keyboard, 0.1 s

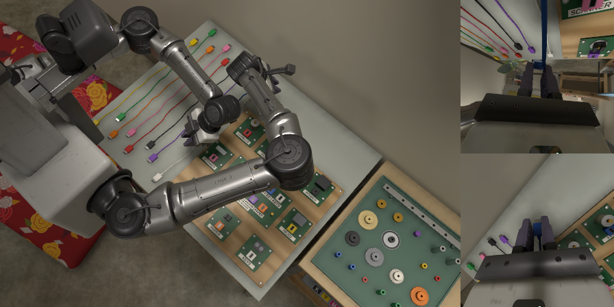R 142 1062 608, 55 82 15, 19 5 -98, 17. L -107 1066 439, -56 82 -12, 29 5 -96, 17. Base. Camera 1185, 1 94 35, 100 -1 0

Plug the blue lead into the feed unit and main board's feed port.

R> r3 s12 e2 j3 x17 L> d10 r4 w2 i1 e3 l3 x16
